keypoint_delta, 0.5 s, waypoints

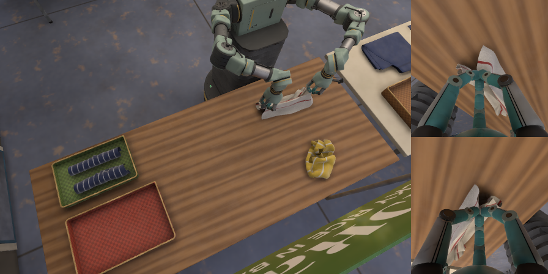R 338 1107 624, -1 100 0, -33 0 94, 2, tips 0 -9 144, 7 7 144, -7 4 143. L 597 1107 716, 0 100 0, 33 0 -94, 0, tips 0 6 147, 3 -4 146, -11 -7 146. Base. Camera 1203, 0 93 37, 100 -1 0

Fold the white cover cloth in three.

R492447495498499505500499496t500511495i485489489m515491489 L491447503506501489496501511t500482489i480513484m520511487
